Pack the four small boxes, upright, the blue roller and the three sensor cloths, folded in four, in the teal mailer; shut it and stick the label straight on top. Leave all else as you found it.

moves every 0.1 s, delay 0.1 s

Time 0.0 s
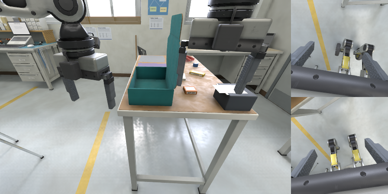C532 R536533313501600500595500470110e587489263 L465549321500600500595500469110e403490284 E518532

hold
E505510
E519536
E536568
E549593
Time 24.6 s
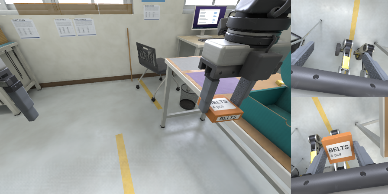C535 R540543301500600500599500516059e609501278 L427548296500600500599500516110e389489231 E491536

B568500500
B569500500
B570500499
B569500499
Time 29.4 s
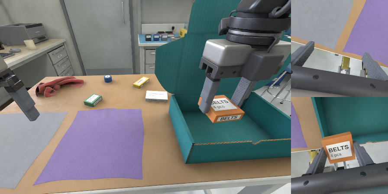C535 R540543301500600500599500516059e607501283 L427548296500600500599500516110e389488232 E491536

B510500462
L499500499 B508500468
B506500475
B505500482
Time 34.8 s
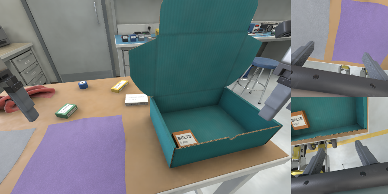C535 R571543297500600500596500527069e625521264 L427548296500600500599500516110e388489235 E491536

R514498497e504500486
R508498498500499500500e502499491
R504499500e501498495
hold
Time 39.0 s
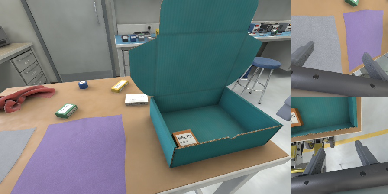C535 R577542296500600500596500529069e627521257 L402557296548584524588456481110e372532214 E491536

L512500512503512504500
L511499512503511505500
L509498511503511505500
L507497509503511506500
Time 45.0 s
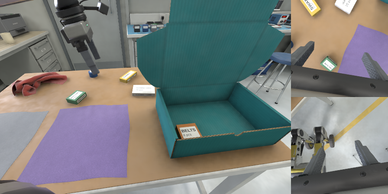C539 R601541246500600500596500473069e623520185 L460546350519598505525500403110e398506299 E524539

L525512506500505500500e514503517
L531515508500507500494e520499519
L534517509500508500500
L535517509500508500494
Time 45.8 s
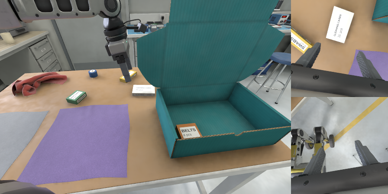C539 R601541246500600500596500473069e623520185 L486558357520598501506500400083e417505314 E524539

L526520506500505499500e523502511
L518524504
L513525502
L510525501501500500500
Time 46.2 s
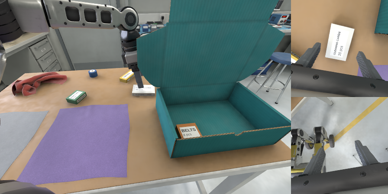C539 R601541246500600500596500473069e623520185 L498569360520598499498499400083e427506319 E524539

L506522501
L501519500
L499515500
L499511500
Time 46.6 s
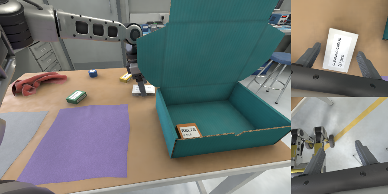C539 R601541246500600500596500473069e623520185 L500578360520598500498500400083e430510322 E524539

L500506500
hold
hold
L500500500500500500497
hold
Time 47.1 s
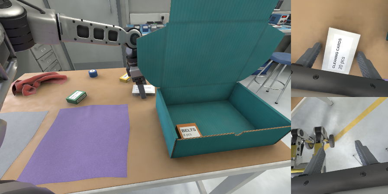C539 R601541246500600500596500473069e623520185 L500580360520598500498500400083e430511322 E524539

L500500500500500500497
L500500500500500500497
L500500500500500500497
L500500500500500500497
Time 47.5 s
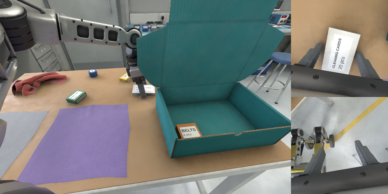C539 R601541246500600500596500473069e623520185 L500580360520598500498500400075e430511322 E524539

L500500500500500500497
L500500501500500500497
L500500501500500500497
L500500500500500500497
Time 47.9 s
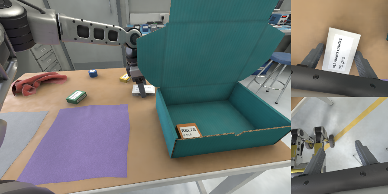C539 R601541246500600500596500473069e623520185 L500580360520598500498500400069e430511322 E524539

L500500499500500500497
L500500500500500500497
L500500500500500500497
L500500500500500500497e501496499
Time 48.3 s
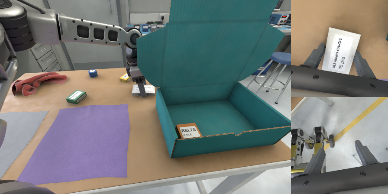C539 R601541246500600500596500473069e623520185 L500580360520598500498500400063e430511322 E524539

L500500500500500500497
L500500500500500500497
hold
L500500500500500500497
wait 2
L498494500500500500497
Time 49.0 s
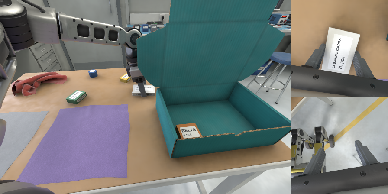C539 R601541246500600500596500473069e623520185 L500580360520598500498500400061e430510322 E524539

L496488499
L493481499
L490477498500499500500
L482477495500495500500
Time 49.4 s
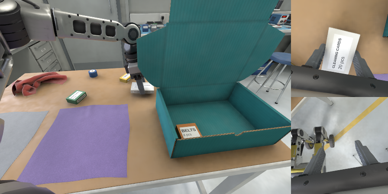C539 R601541246500600500596500473069e623520185 L499577360520598500498500400061e428509321 E524539

L474479491500491500500
L468480489500488500500
L466481488500486500500e465505482
L468483486499485500500e468507482
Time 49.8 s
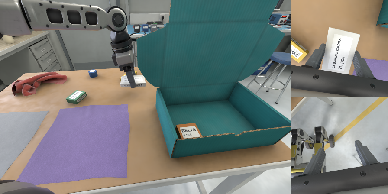C539 R601541246500600500596500473069e623520185 L490567357520598502508500400061e417507315 E524539

L471486484499484500500e472505481
L478488482500485500500
L482491480500485500500
L484492479500485501500
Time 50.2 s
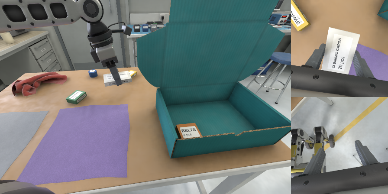C539 R601541246500600500596500473069e623520185 L476560350519598506531500405061e404510306 E524539

L485492479499485501500
L485492479499485500500
L486492479500485500500
L497493477500485500500
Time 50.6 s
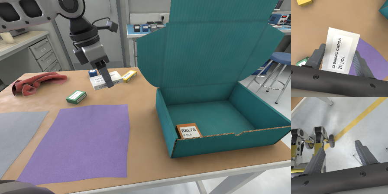C539 R601541246500600500596500473069e623520185 L468556340517598511554500416061e396514300 E524539

L508494477499485500500
L513495476499485500500e505486500
L514495476500485500500e507484501
L514495476500485500500e509488505
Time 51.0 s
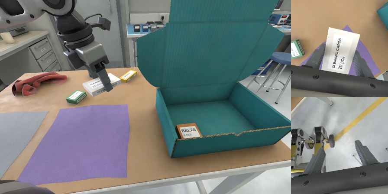C539 R601541246500600500596500473069e623520185 L470553329514598514572500431061e395512298 E524539

L516495477499485500500e511488508
L520496480499485500500e517481509
L525497485500485500500e523475510
L530499490500485499500e530471510
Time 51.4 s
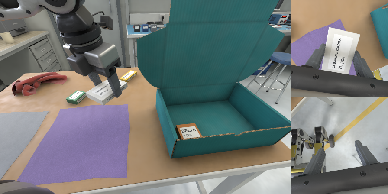C539 R601542246500600500596500473069e623520185 L476551321510598517585500447061e401505301 E524539

L534500494500485499500
L536500495500485499500
L537500495500486500500
L537500496500486500500
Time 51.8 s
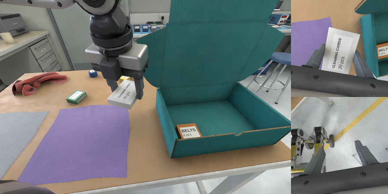C539 R601541246500600500596500473069e623520185 L490551316506598519595501468061e417492306 E524539

L537500497499485499500e544481504
L538501501500486499500e545485502
L541503506500487499500e547490503
L542504508500488499500
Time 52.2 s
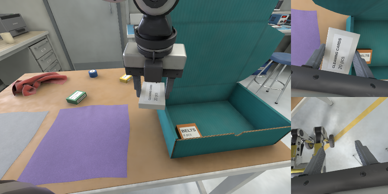C539 R601541246500600500596500473069e623520185 L508551315501598520600501493061e437484308 E524539

L540504508500489499500
L533504506500491500500
L524502504500493500500
L512501502
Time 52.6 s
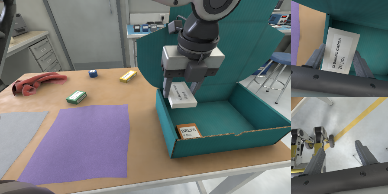C539 R601542246500600500596500473069e623520185 L525553318497598519599501510061e456483310 E524539

L503500501
hold
hold
L501505503
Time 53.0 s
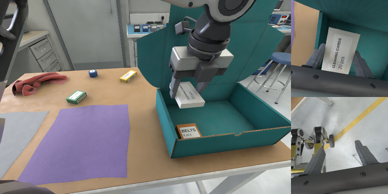C539 R601542246500600500596500473069e623520185 L529553319497598519599500513061e460484310 E524539

L501512505
L502519508
L503523510e507508505
L503526508
